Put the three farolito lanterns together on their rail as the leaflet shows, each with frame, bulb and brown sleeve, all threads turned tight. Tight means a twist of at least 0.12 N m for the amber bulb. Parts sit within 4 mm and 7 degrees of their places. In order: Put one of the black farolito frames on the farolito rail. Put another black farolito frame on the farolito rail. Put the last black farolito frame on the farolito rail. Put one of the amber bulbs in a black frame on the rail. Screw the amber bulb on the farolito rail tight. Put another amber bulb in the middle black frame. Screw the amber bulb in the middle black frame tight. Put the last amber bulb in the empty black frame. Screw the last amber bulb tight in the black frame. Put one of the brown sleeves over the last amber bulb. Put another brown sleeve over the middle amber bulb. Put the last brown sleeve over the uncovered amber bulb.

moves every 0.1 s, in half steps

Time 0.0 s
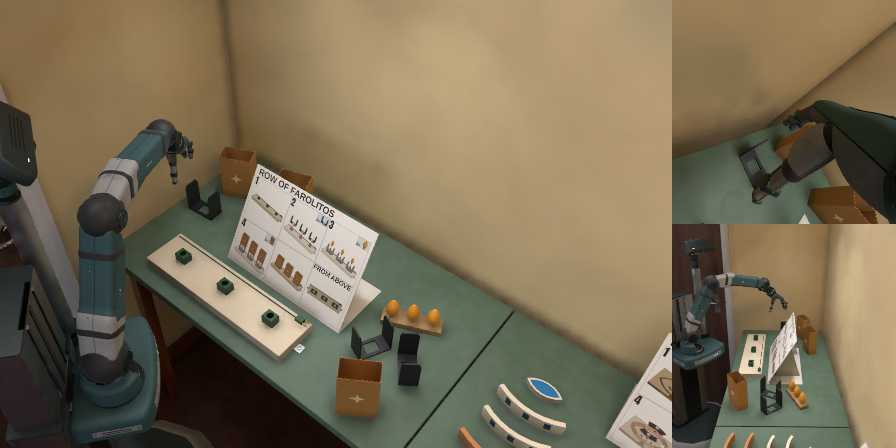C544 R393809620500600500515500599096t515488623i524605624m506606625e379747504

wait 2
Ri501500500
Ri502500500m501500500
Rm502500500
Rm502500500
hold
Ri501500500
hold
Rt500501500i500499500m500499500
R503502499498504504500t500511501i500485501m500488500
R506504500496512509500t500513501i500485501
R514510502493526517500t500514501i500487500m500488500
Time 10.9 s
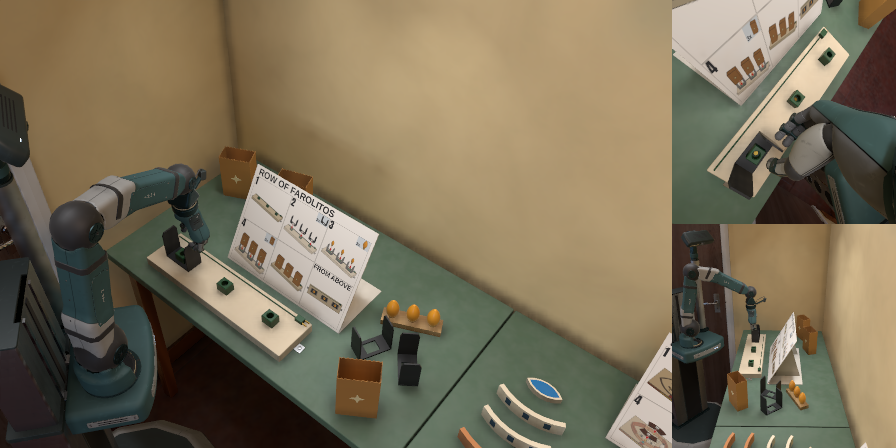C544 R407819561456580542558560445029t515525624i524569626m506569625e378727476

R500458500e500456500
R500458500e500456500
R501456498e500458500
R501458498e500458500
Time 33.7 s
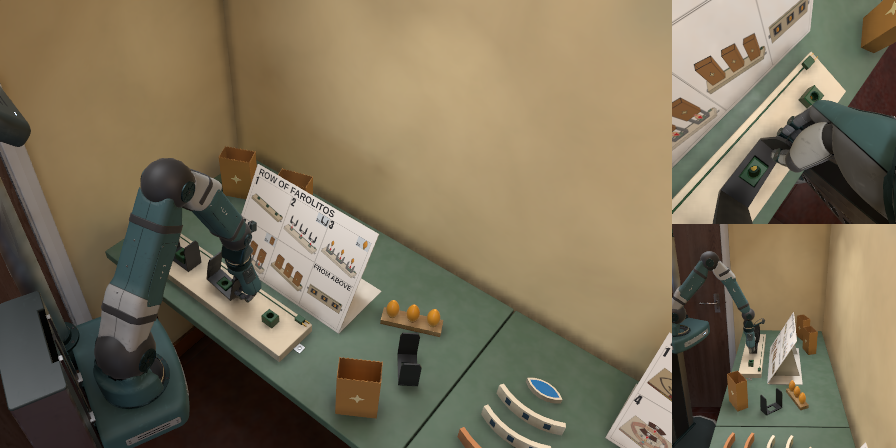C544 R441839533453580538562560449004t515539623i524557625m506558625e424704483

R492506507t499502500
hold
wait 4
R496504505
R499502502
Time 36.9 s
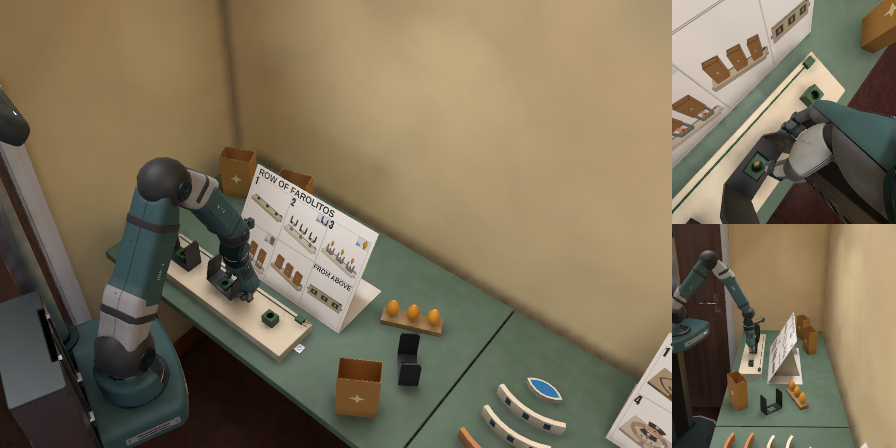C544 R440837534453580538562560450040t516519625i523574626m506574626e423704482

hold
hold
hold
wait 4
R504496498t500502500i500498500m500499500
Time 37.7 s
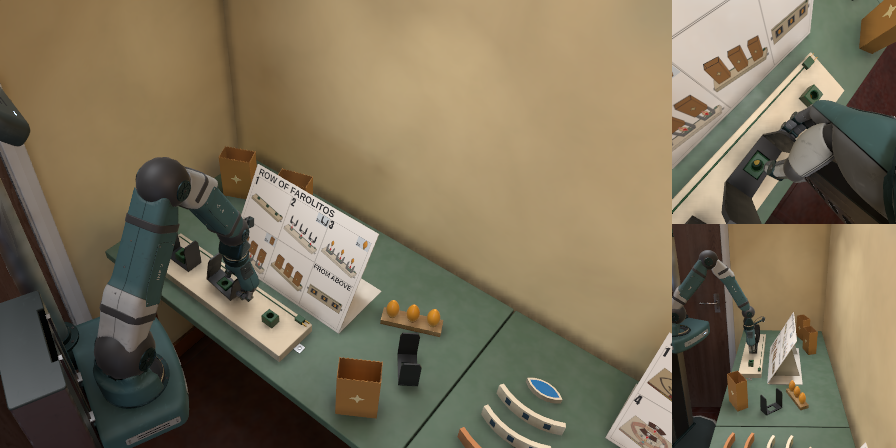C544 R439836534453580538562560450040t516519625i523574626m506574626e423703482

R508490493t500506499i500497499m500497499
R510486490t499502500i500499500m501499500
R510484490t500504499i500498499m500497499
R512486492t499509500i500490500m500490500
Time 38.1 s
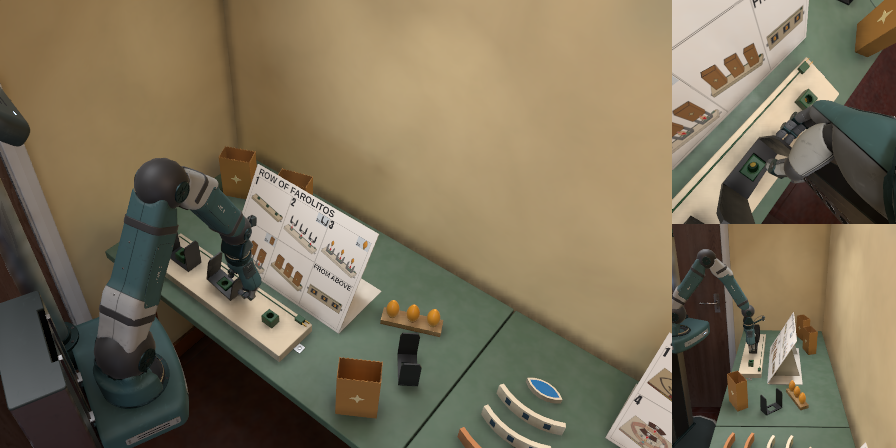C544 R441834532453580538562560450034t515523624i523572625m506572625e423702479

R509488492t500511500i500489500m500488500
R507492495t500510500i500490500m500489500
R502494497t500502500i500499500m500499500
R501496498t500502500i500497500m500497500
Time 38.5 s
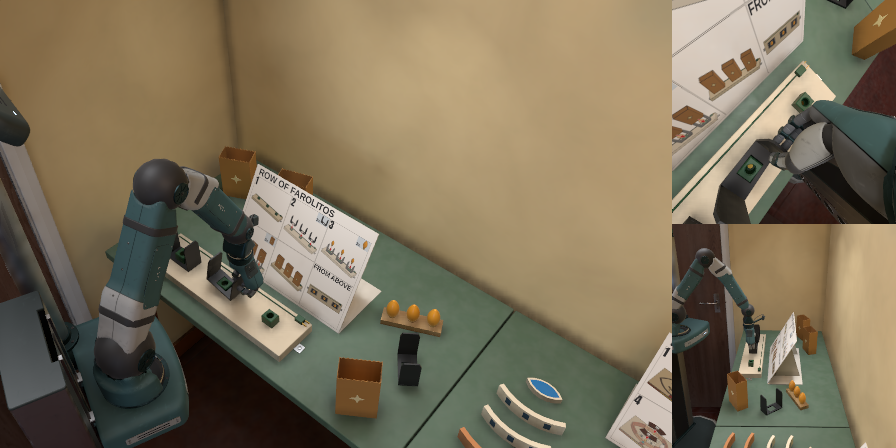C544 R443832531453580538562560450013t515533624i523561625m506561625e423701478

Ri500499500m500499500
Rt500504499i500497500m500497499
Rt500501500i500499500m500499500
Rt500504499i500498500m500498500
Rt500503500i500496500m500496500
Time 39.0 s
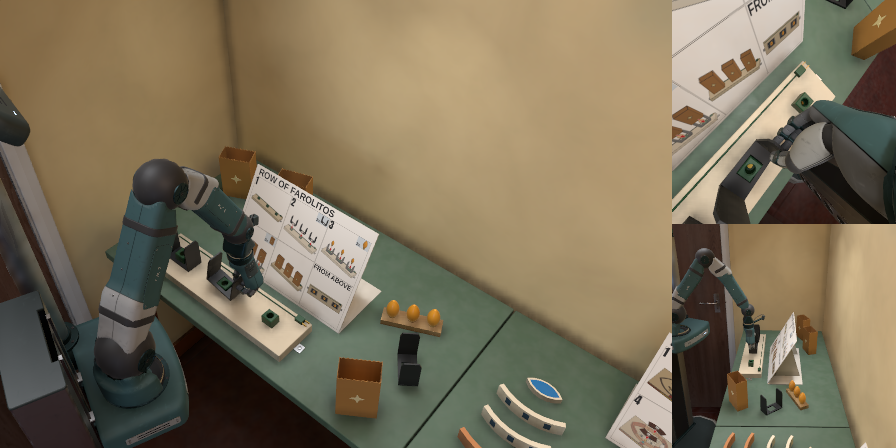C544 R443832531453580538562560450007t515536624i523558625m506558625e423700477

Ri500495500m500495500
Rt500498500i500495500m500496500
Rt500501500i500499500m500500499
Rt500506499i500499499m500499499
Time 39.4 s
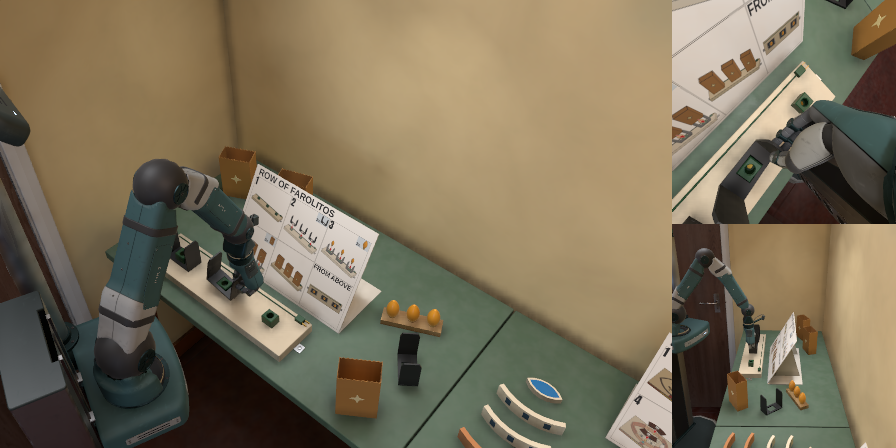C544 R443832531453580538562560450005t515535624i524555626m506555625e423700477

Rt500507498
Ri499498499
Ri499497499m500497499
Rt500504499
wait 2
R496494505
R491490508
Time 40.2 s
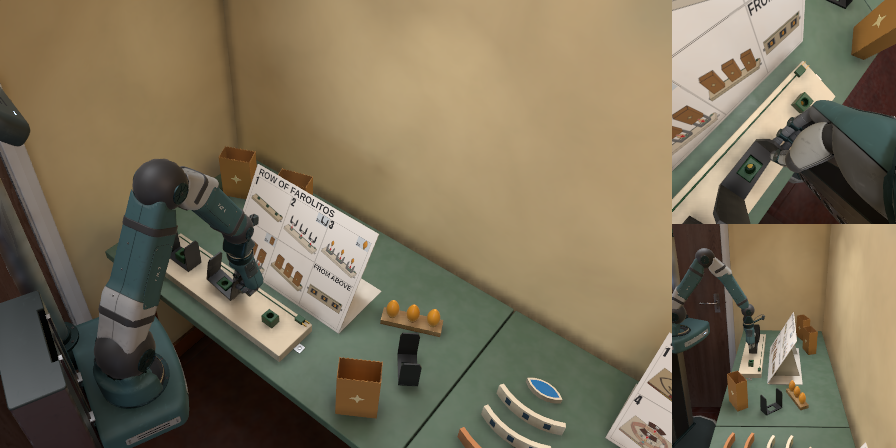C544 R442831531453580538562560449004t515537624i524556625m507556625e423700477

R487496510
R486506512
R490516510
R492520507
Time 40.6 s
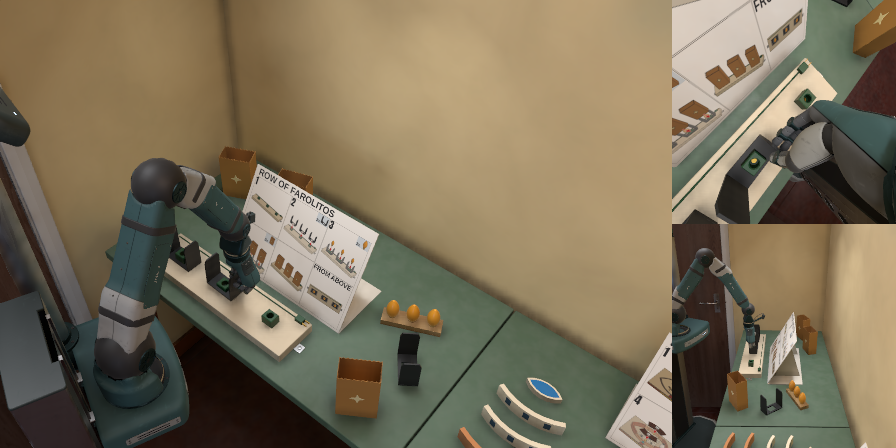C544 R440831533453580538562560449007t515535625i524556626m507558626e422701479

R496514505
hold
R496506502t501509498i500498500
hold
hold
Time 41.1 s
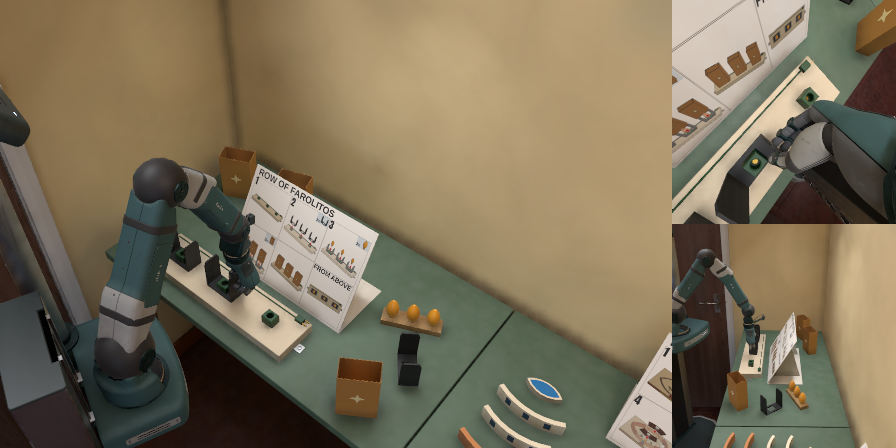C544 R440833533453580538562560450009t515533625i524556626m507558626e422702480

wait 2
R498504503t501505499i500499500m500498500
R498502503t500501500i499500500m500499500
Rt500498500i500502500m500502500
Rt500496500i500505500m500504500
Rt500491499i501511500m500511499
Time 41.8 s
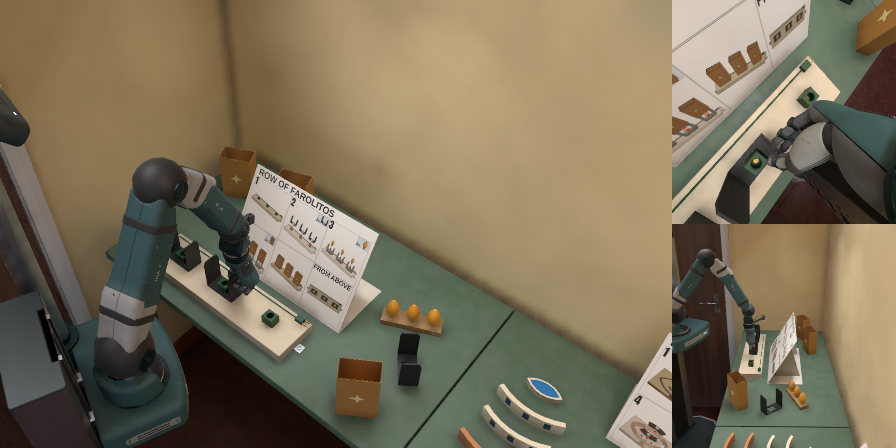C544 R440833534453580538562560450013t515530626i524557626m507559626e422702480

R501502498t500490499i501514500m500510500
R501500498t500496499i500509499
Rt500501499i499503499
R500498500t500503500
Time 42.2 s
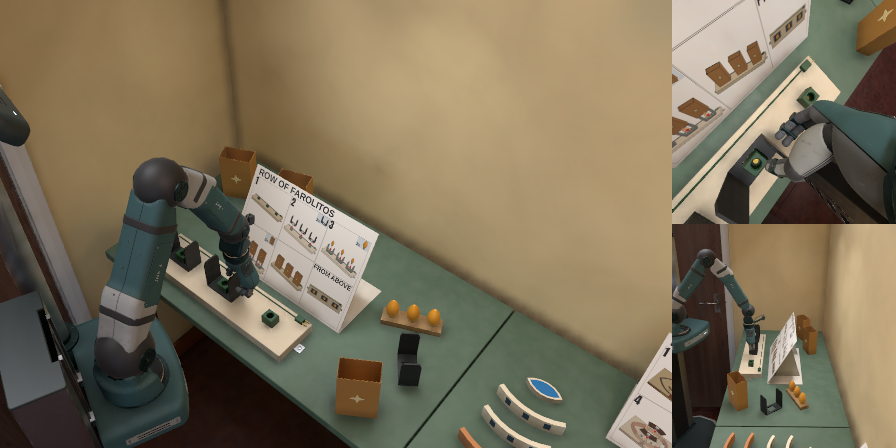C544 R440834534453580538562560450032t515523624i524570625m507569626e422702480

R500488500i500499500
R500476500
R501468498
R506466499
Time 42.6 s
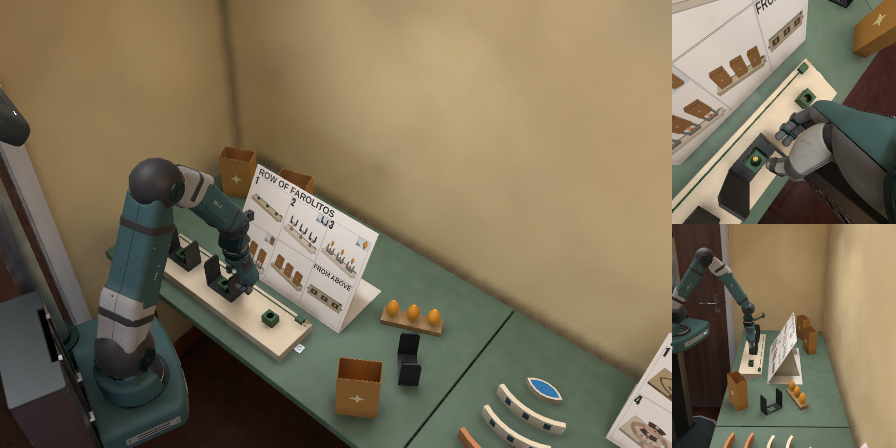C544 R440829534453580538562560450029t515525625i524569625m507569626e421700477

R527472496500504500500
R550480492500508500500
R580486487500512500500
R601490483500516500500
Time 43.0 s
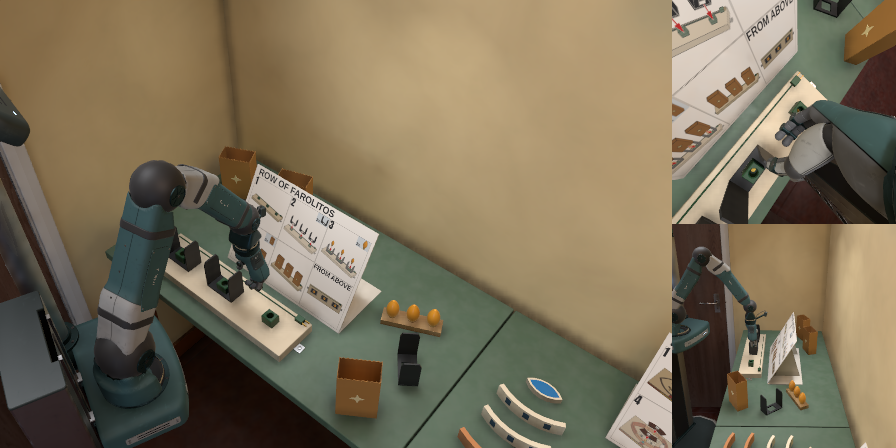C544 R447825532455580540560560447029t515525625i524569625m507569626e423699474

R613492480500520500500
R617494478500520500500
R618494474500520500500
R617496468500522500500
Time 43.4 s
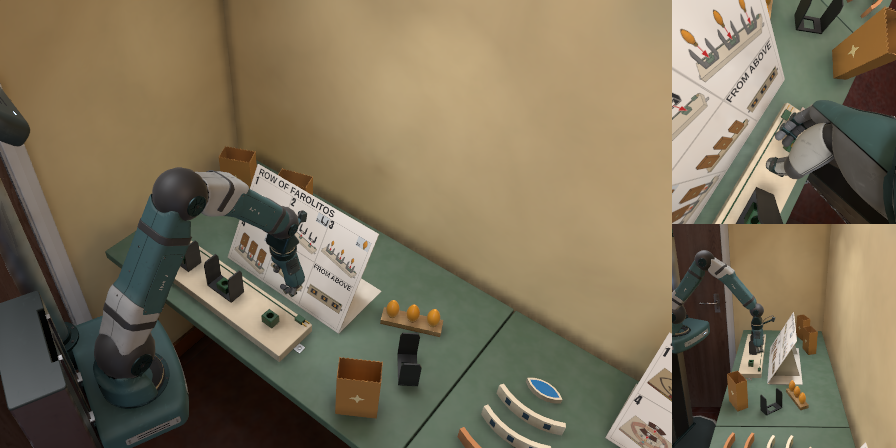C544 R474823528461580546551560439029t515525625i524569625m507569626e434702472

R616498464500522500500
R614498460501524498500
R610500455501524498500
R607500450500524500500
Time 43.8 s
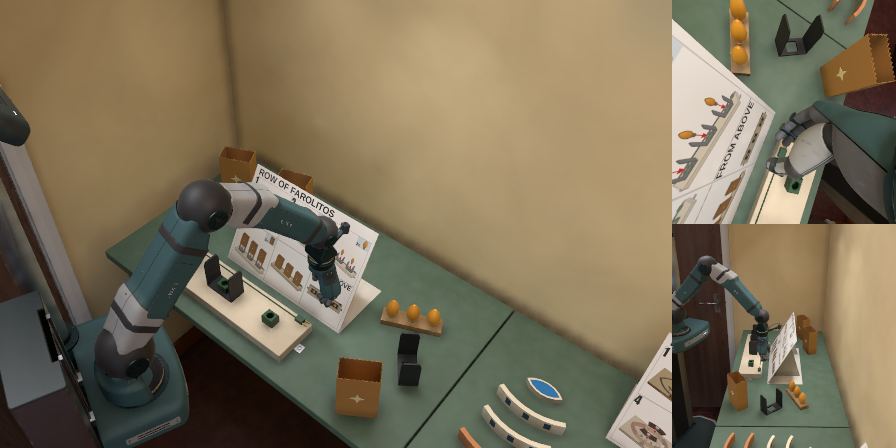C544 R498823519470580552540560431029t515525625i524569625m507569626e445707469

R605502443500526500500
R601504437501526498500
R598504432501526498500
R593506428500526500500
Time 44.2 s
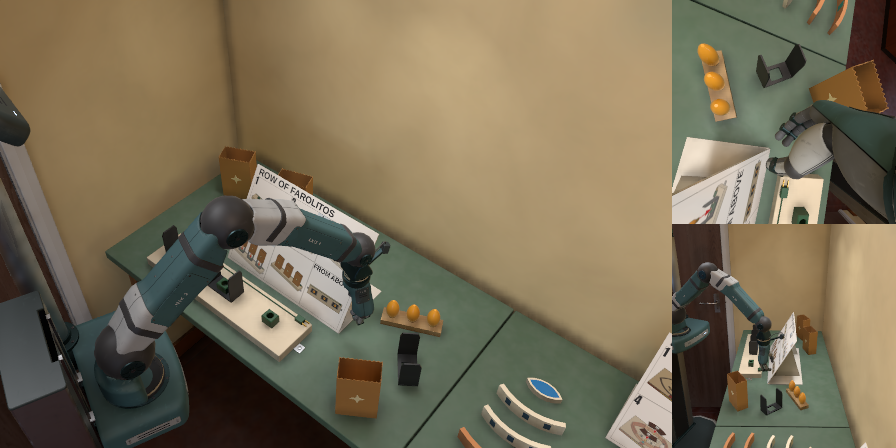C544 R520823507480580557527560425029t515525625i524569625m507569626e455712464

R588508425500526500500
R586508421501528498500
R580510416501528498500
R574510411501528498500
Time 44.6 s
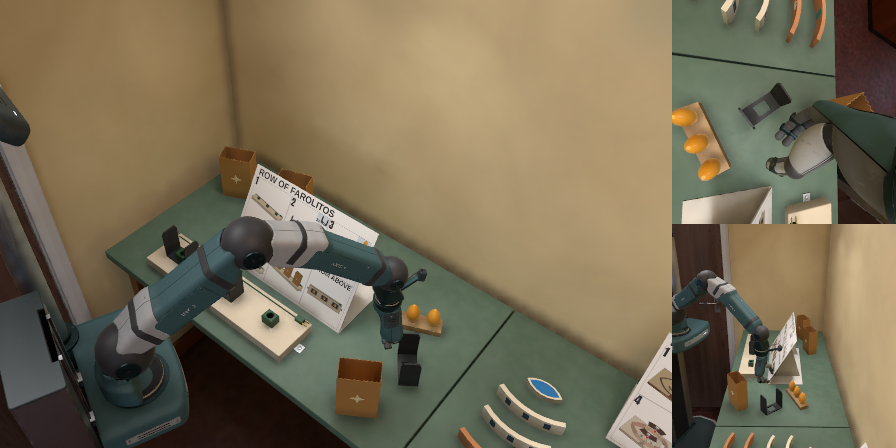C544 R538825490491580559512560421029t515525625i524569625m507569626e464719458

R564512413500526500500
R555512421500522500500
R540508440501516498500
R526506462501512498500
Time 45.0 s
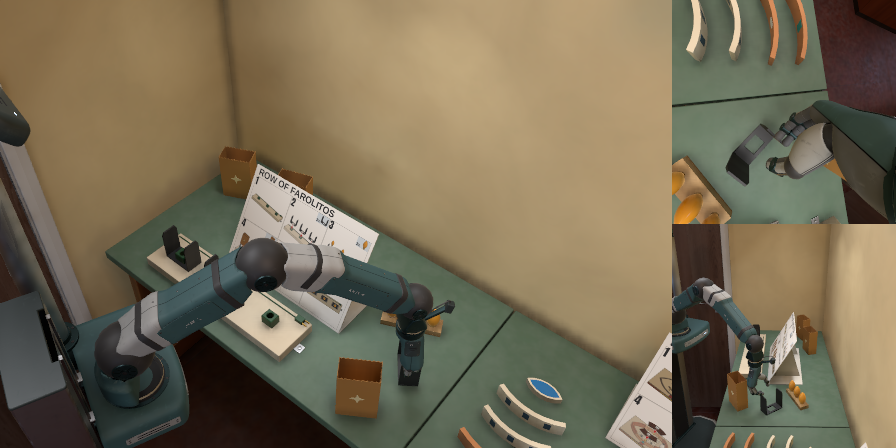C544 R550827474500580560499560420029t515525625i524569625m507569626e471724450

R511502480
R502500494500502500500
hold
R502500501
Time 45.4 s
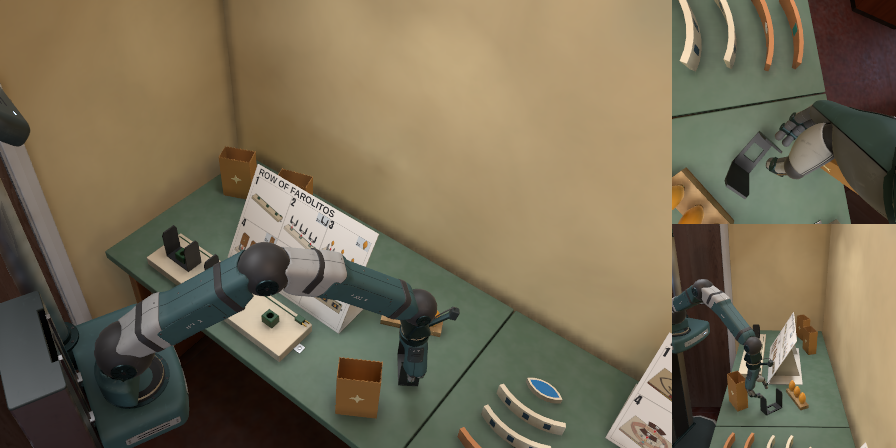C544 R552827471502580560497560420029t515525625i524569625m507569626e471725449

hold
R500500500
hold
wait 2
R499514502
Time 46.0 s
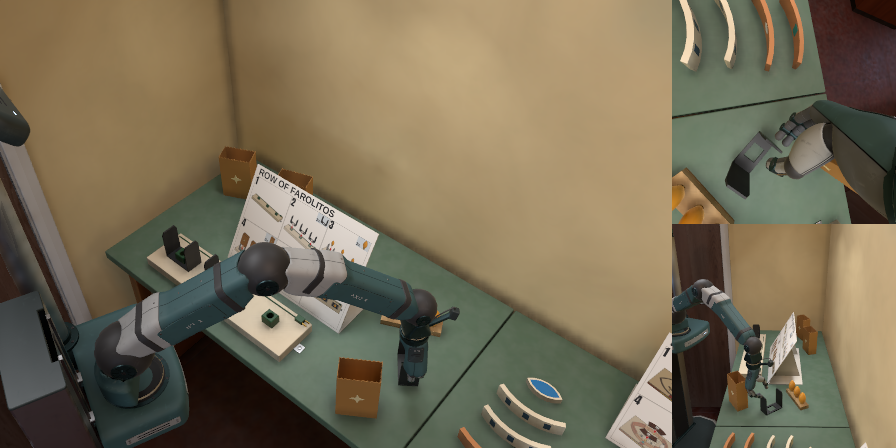C544 R552827471502580560497560420029t515525625i524569625m507569626e471725449

R499528502t500506500i500495500m499494500
R499546502t500510500i500490500
R497556500t500505500i500493501m500494500
R500552500t500505500i500495500m500494500
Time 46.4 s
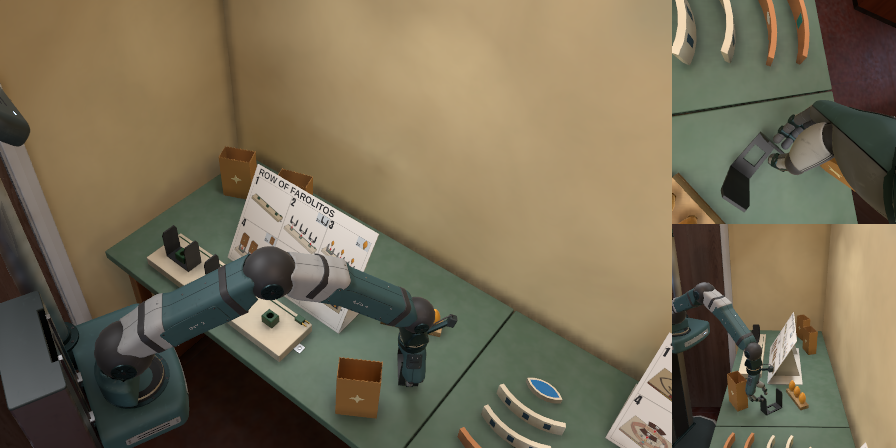C544 R552836471502580560497560420015t516532625i524561626m506564626e474729450

R500540500t500502499i500499499m500498499
R500520500t500506499i499497499m500497499
Rt500502500
Rt500504499i499497500m500497500
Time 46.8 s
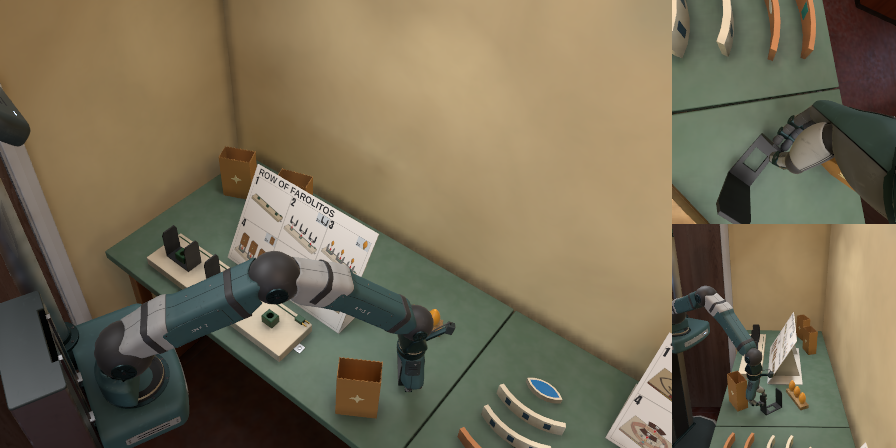C544 R552841471502580560497560420011t516534624i524559625m506560625e475732450

Rm500497499
Rt500505498i500497499m500497499
hold
Ri500497499
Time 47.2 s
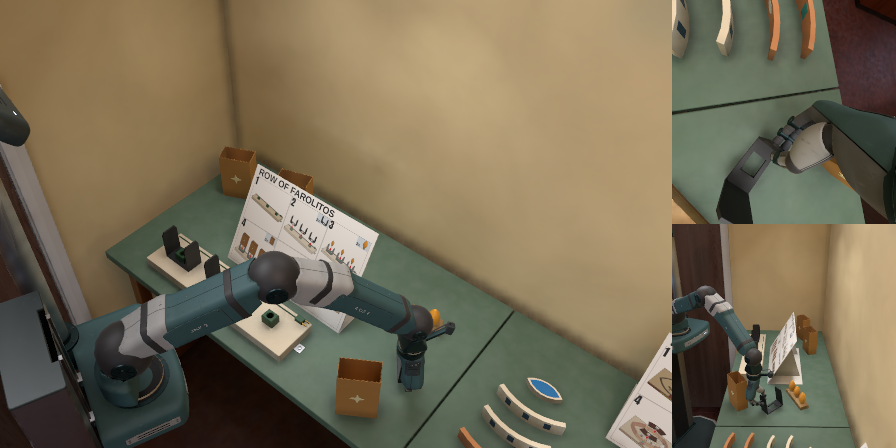C544 R552841471502580560497560420007t515537623i523558625m506558625e475732450

Rt500501500
hold
hold
R500490500i500499500
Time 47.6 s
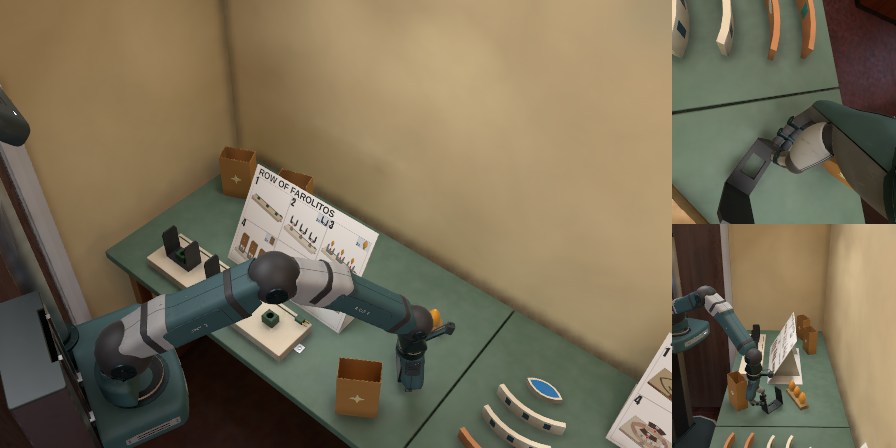C544 R552841471502580560497560420006t515536623i524557625m506558625e475732450

R500478500
R499470502
R493468505500498500500t500502500m500498500
R486460514500492500500
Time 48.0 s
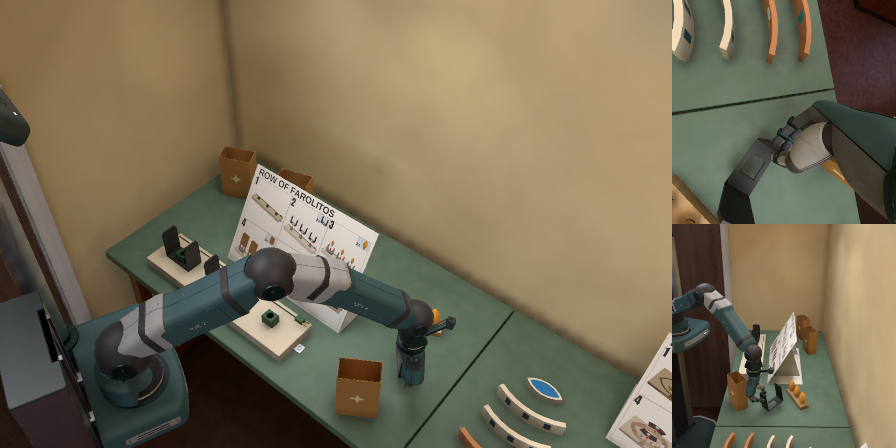C544 R551836472502580560497560420006t515537624i524557625m506558625e473729450

R474454526500484500500i500498499
R461444536500478500500t500503499m500498499
R451440543500474500500i499497499
R443442546500470500500
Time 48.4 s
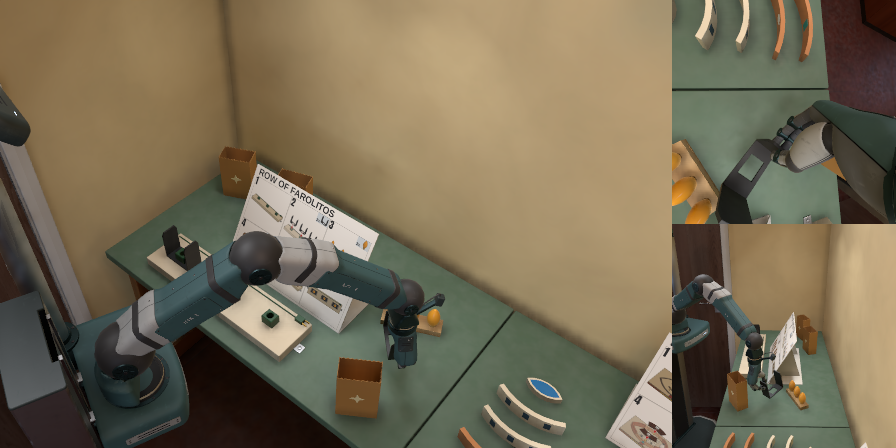C544 R544825479494580560509560421004t515537624i524556625m507557625e467720452

R434450547499468502500
R427458544499468502500
R421466542499468502500t501502500i500499500
R416478541500468500500
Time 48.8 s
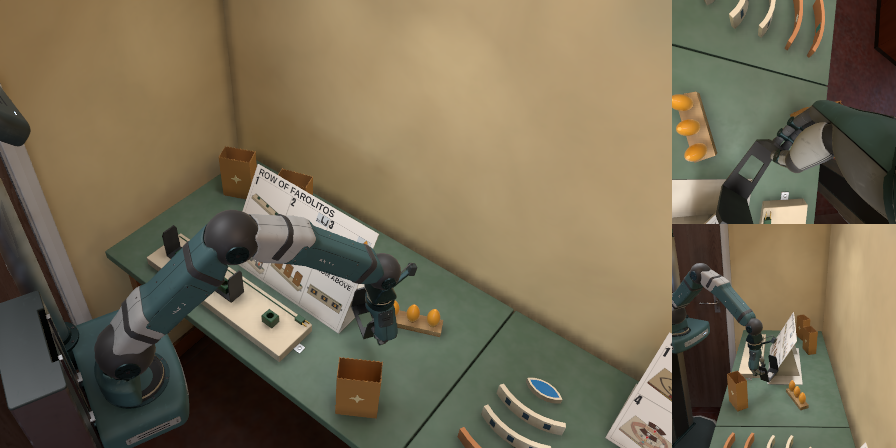C544 R528816488480580557527560425004t515537624i523556625m507557625e456709455

R413488538500468500500
R410496536499468502500t500503499i500498499
R410500533499468502500m500498499
R409508530499470502500
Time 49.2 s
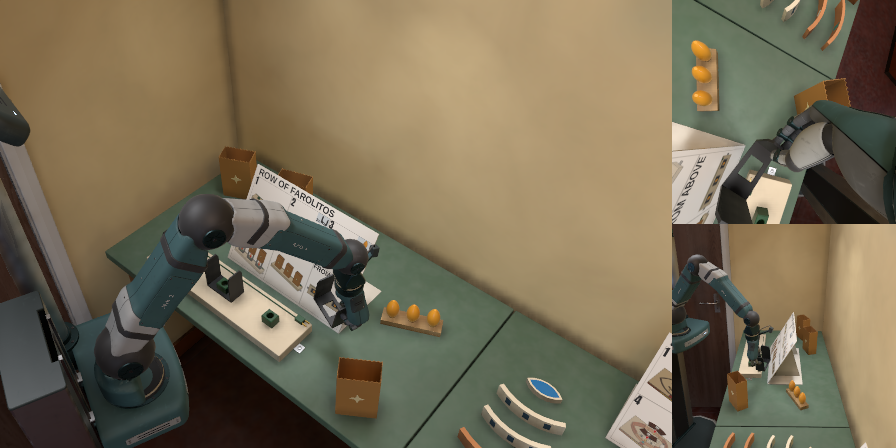C544 R509814496468580551544560433004t516538624i524556625m507557624e445702457

R409514527500472500500
R408520526500472500500
R407522523500474500500
R418522519499478502500
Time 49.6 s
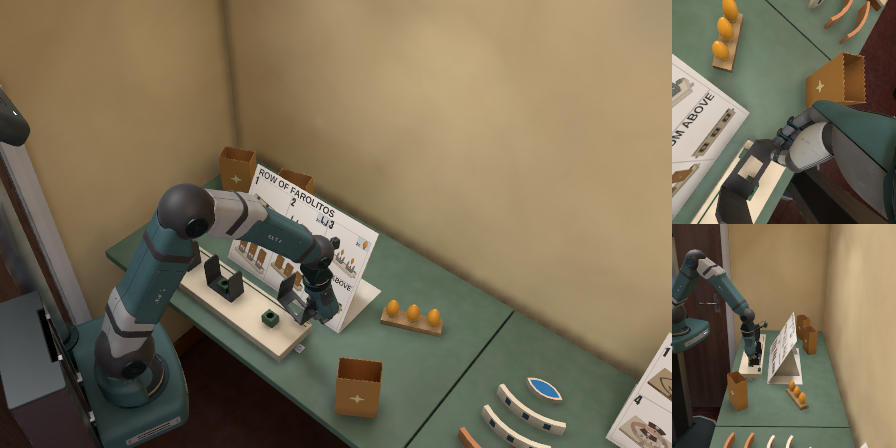C544 R492818501459580544555560442004t516538624i524556625m507556624e437698459

R432520515499480502500
R453516511500486500500
R469512506500492500500
R485506503500496500500
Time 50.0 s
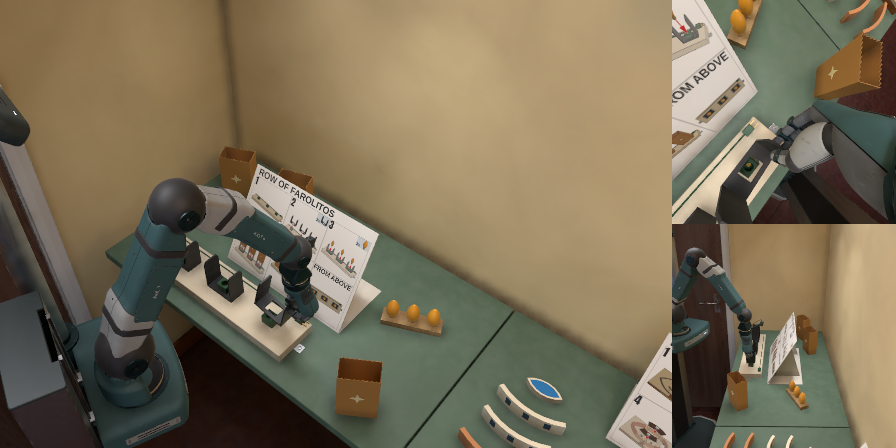C544 R478822503454580539562560449004t516538624i524556625m507556624e434697460

hold
hold
hold
hold
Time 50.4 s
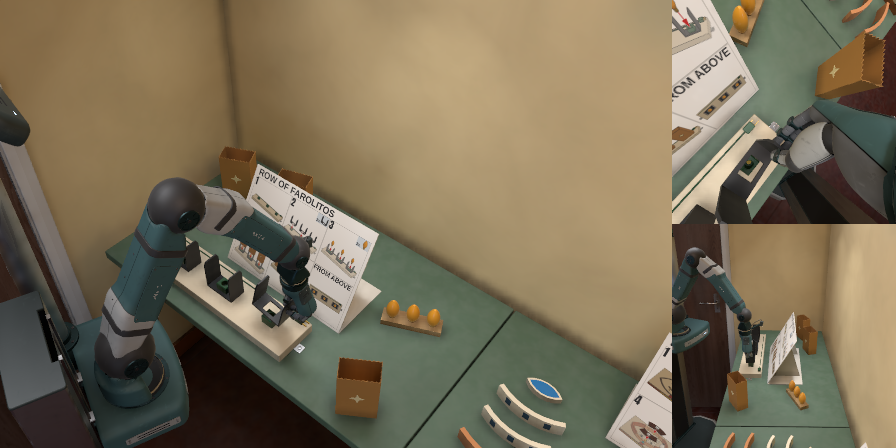C544 R477822504454580538562560450004t516538624i524556625m507556624e434697460

hold
hold
R496508499500504500500
R493518499500506500500
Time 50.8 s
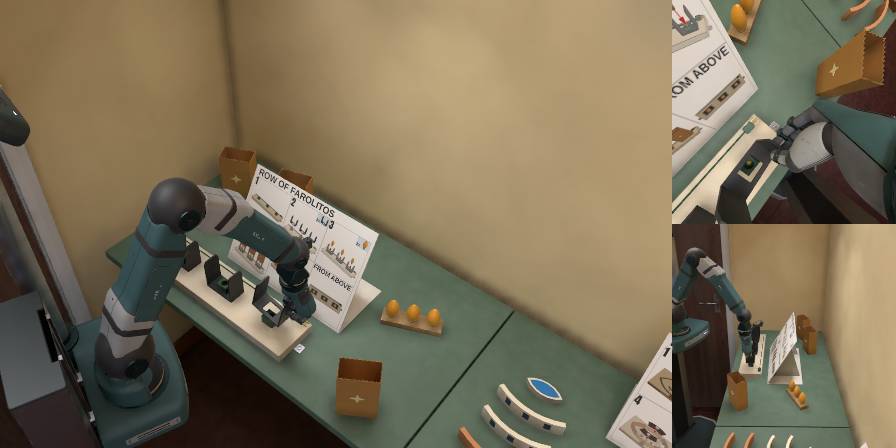C544 R477823504454580539561560449004t516538624i524556625m507556624e434697461

R494528501
R497532500
R498530503
R492522507
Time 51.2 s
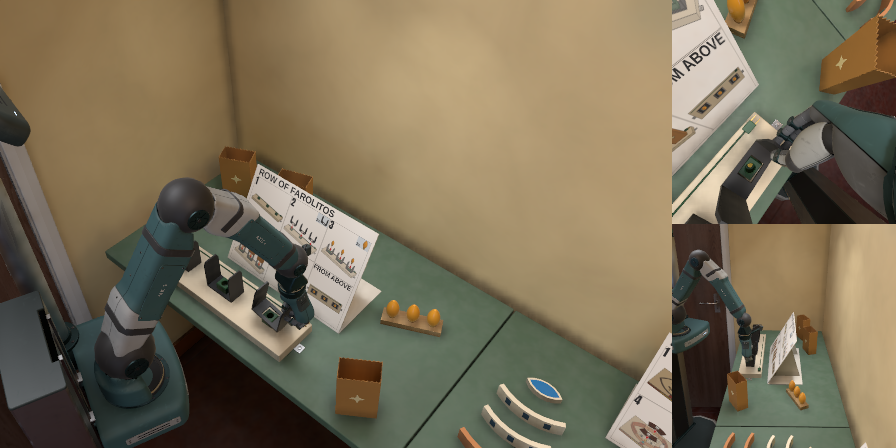C544 R476830504454580539561560448004t516538624i524556625m507556624e437699463

R487516510
R484514510
R487516510
R489516507
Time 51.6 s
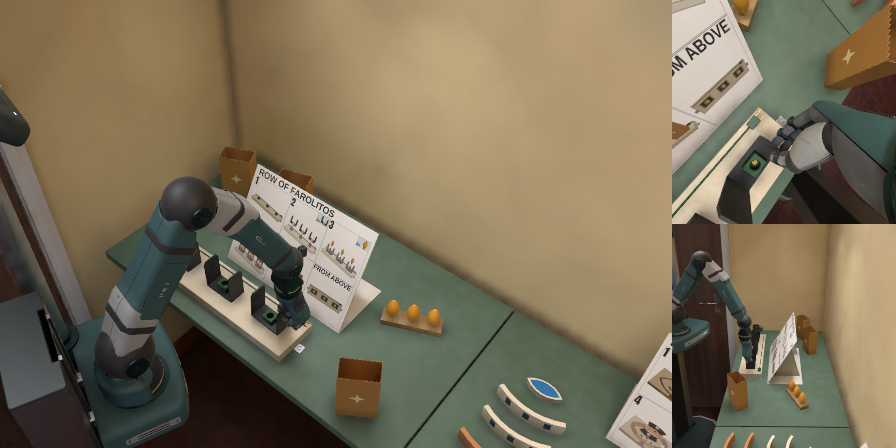C544 R473833506455580539561560448007t515535624i524556625m507558624e437701466

R493510505
hold
Rt501506499i500499501
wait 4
Rt500503499m500498500
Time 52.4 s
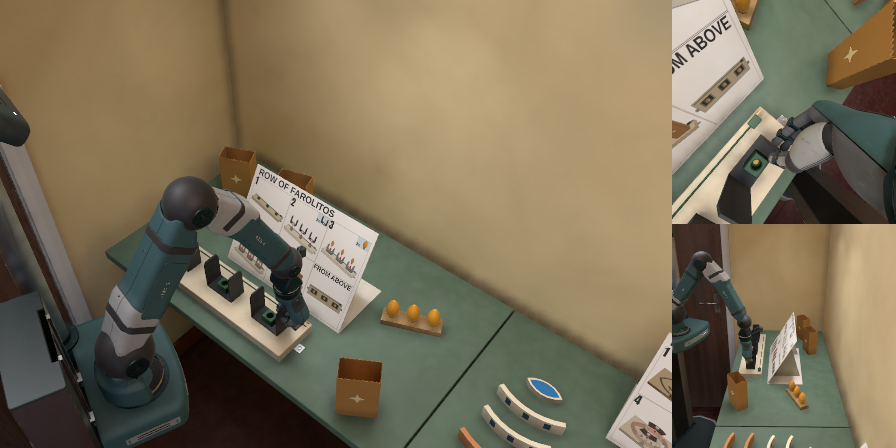C544 R473833506455580540561560448009t516534625i524556626m507558625e438701466

Rt500501500i500500499m500500501
Rt500498500i500502500m500502500
Rt500496500i500505500m500505500
Rt500491499i500512500m500512499
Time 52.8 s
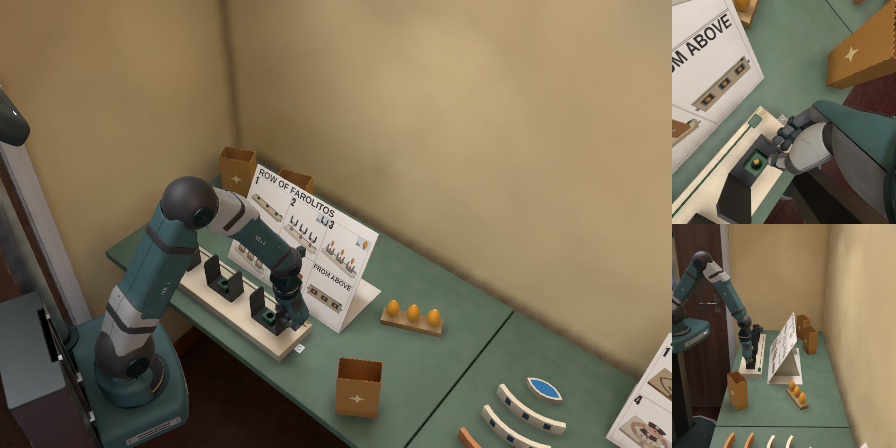C544 R473833507455580539561560448016t516530625i524560625m507561625e438701467

Rt500491499i500513500m500509500
R501498498t500495499i500508500
Rt500499500
R500498500t500501500i500499500
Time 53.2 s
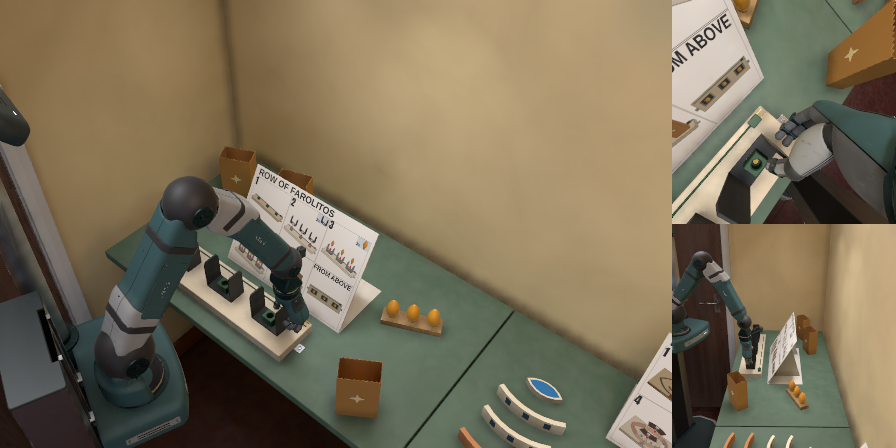C544 R473833506455580539561560448031t516523624i524570625m507569625e438701466

R500488500
R500476500m499500500
R500466500t499501500
R504464501500498500500t499495500i500506500m500506500
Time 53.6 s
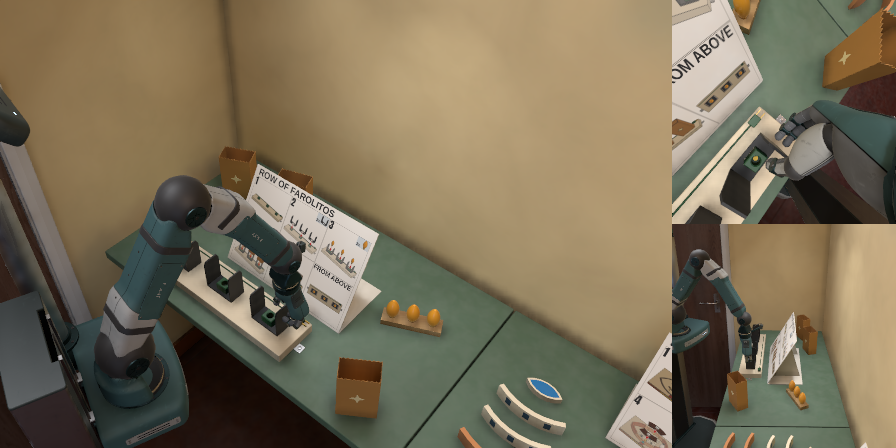C544 R473828507455580539561560448030t515524624i524569625m506569625e435699464

R522470505501490498500t500490500i500511500m500511500
R542478508504478495500
R567484512505466491500t500494500
R583488515506456487500
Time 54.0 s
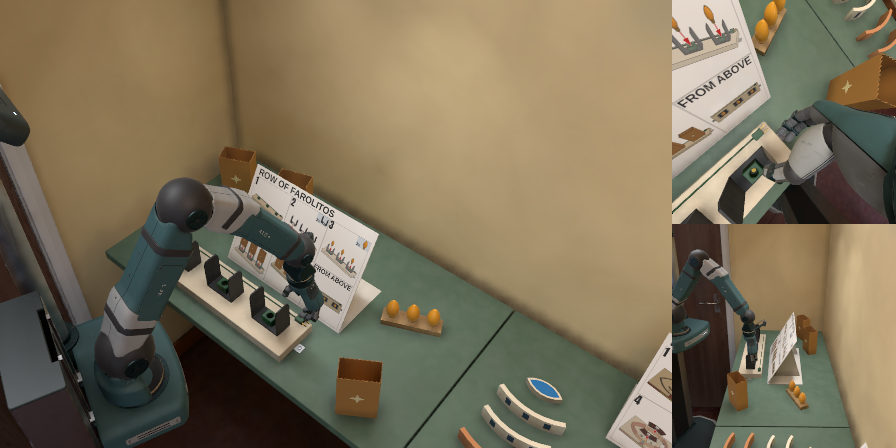C544 R483824508452581533572558462050t515515624i524579625m506580625e436699463

R592492517504452485500
R595494519504450483500
R595498519504450483500
R593500518502450481500
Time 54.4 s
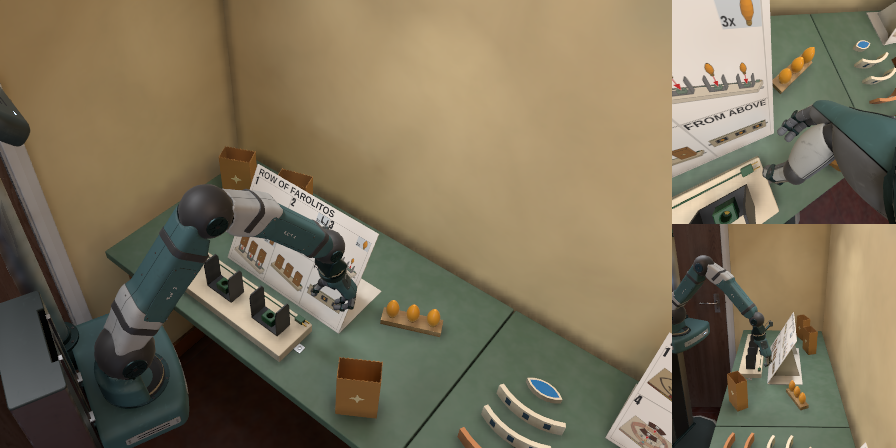C544 R503823512452586517586550493051t515514624i524580625m506580625e445705465

R594502516501452480500
R593504518499452479500
R592508517496452479500
R592512517496452479500
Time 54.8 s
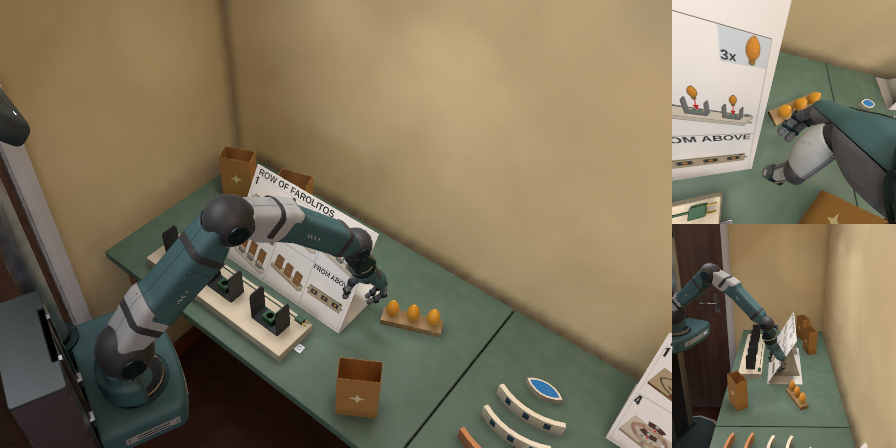C544 R520824514460592501590539520051t515514624i524580625m506580625e454713468

R590514518495452478500
R590516518493454477500
R589518517493454477500
R589520517492454475500
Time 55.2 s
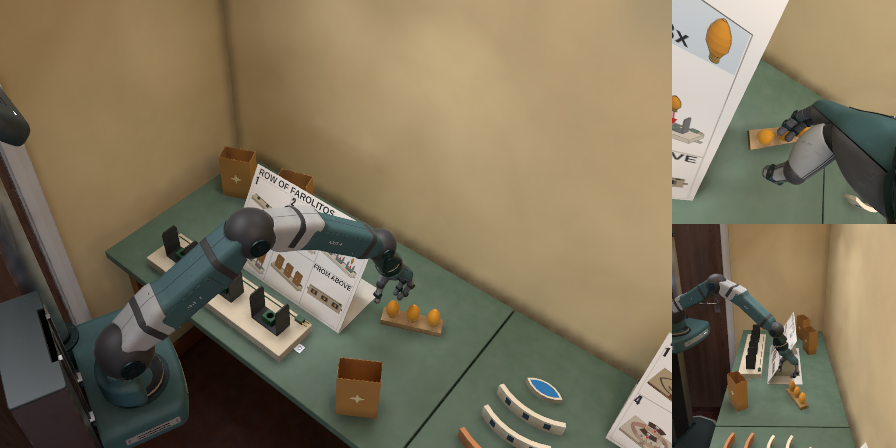C544 R542828518480597484582526552051t515514624i524580625m506580625e463724471

R582520516490458477500
R573520515491464480500
R552516511492474484500
R535510507496482489500
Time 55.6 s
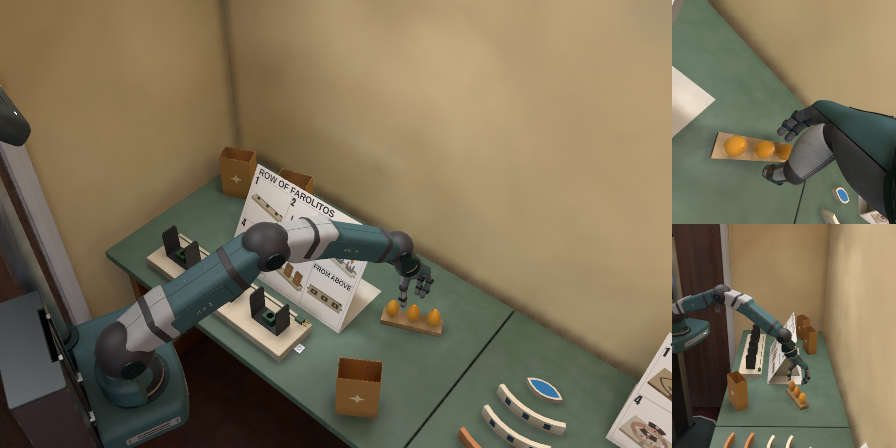C544 R555831520495597475571521567051t515514624i524580625m506580625e469736473

R516504502498490493500
R506502499
R500500500501500498500
R500500500
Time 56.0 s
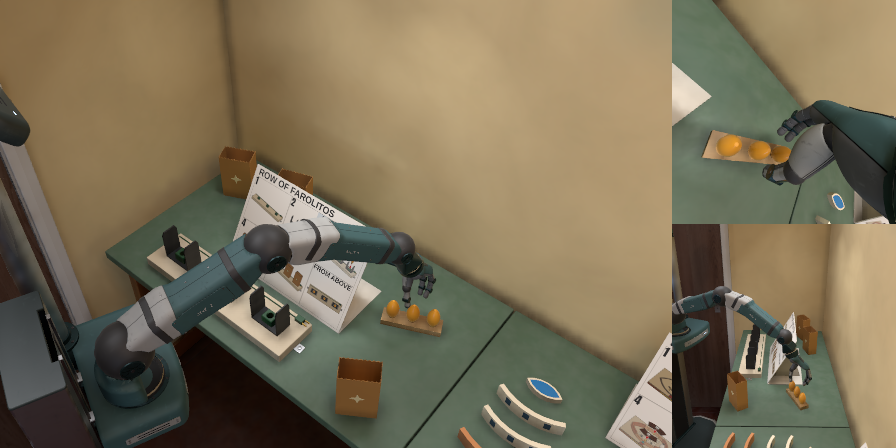C544 R558832520499597474569519570051t515514624i524580625m506580625e470737473

hold
hold
hold
R500514500
R500534500
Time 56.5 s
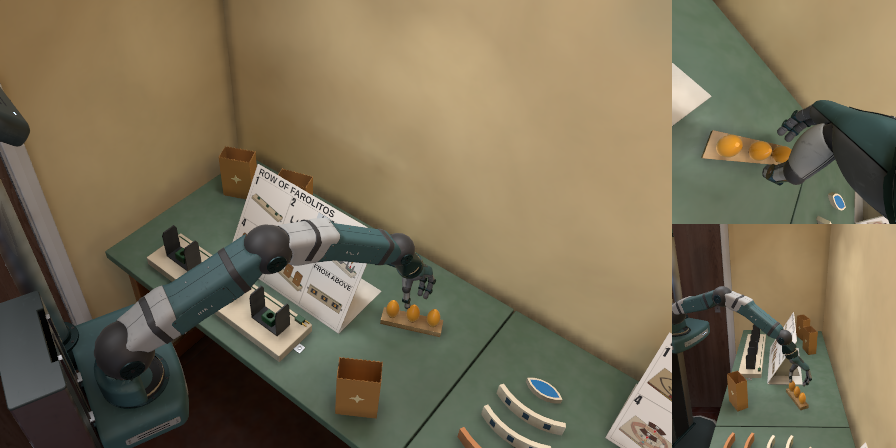C544 R558833520500597474569519570051t515514624i524580625m506580625e470738473

R500554500
R501564498t500507500i500494500m500495500
R500558500t500513500i500488500m500489500
R500544500t500512500i500488500m500489500
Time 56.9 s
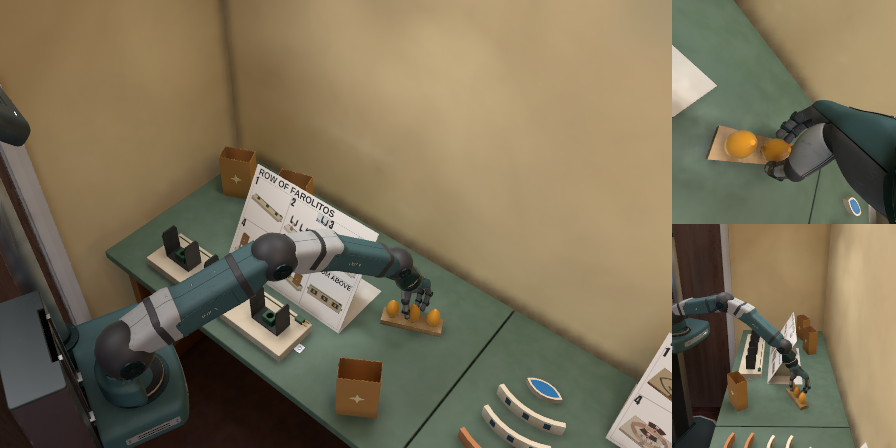C544 R558846520499597474569519570035t515522624i524571626m506572625e473745475

R500522500t500511500i500487500m500488500
Rt500501500i500496500m500488500
Rt501503499i499499499m500501500
Rt501509497i499498498m500501498
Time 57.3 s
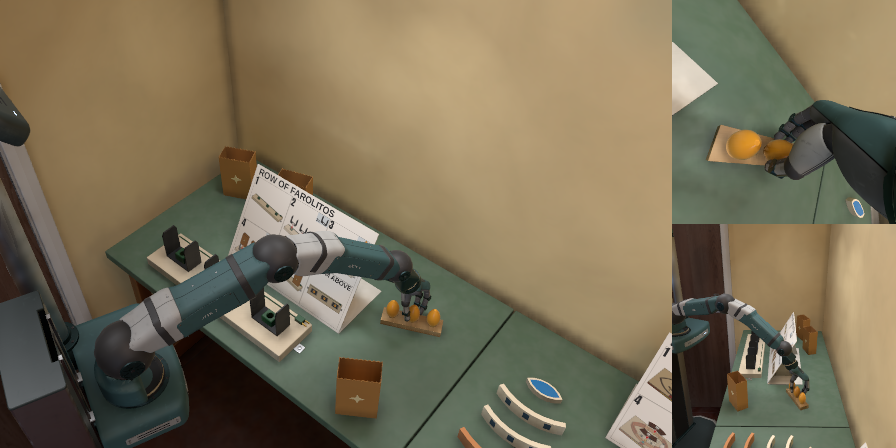C544 R558847520500597475569519570030t515522625i524568626m506568626e473746475

Rt501514497i499497499m500500498
Rt500511498i499495499
Ri499493499m500495499
hold
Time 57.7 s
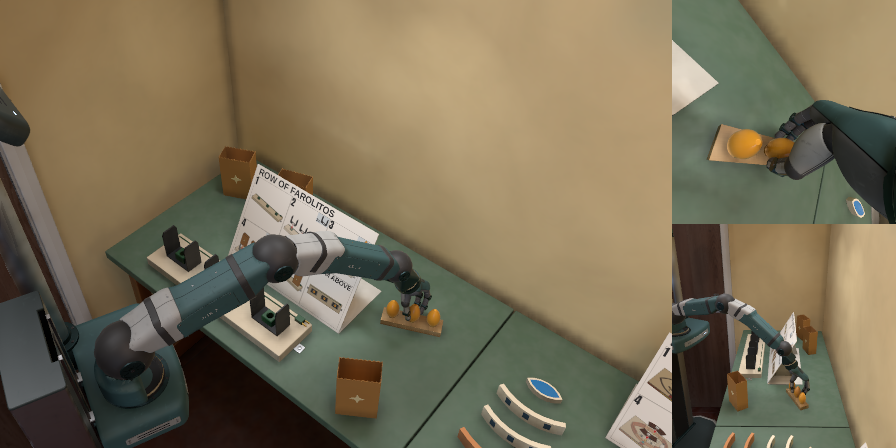C544 R558847520499597474569519570029t515525624i524569626m506569625e473746475

Rt501509498
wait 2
R500488500
R500474500
R498458499
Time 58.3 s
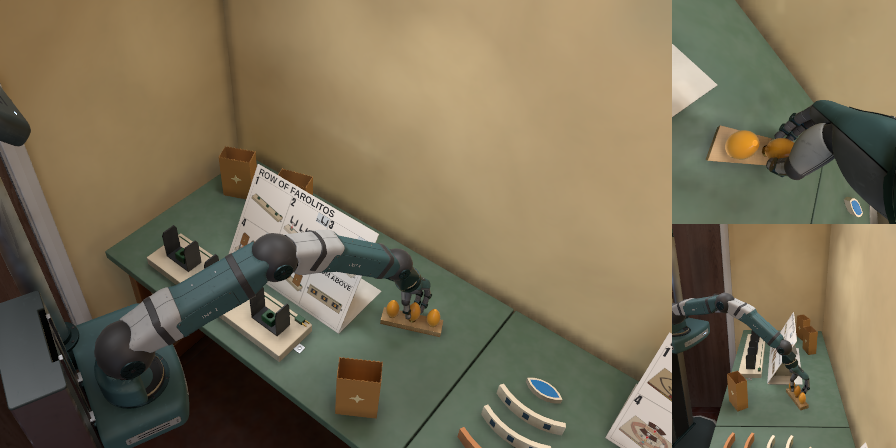C544 R558845520500597475569519570029t515525624i524568626m506569625e473745475

R495452496
R477450487498498499500
R457450476498496499500
R432446464497494498500
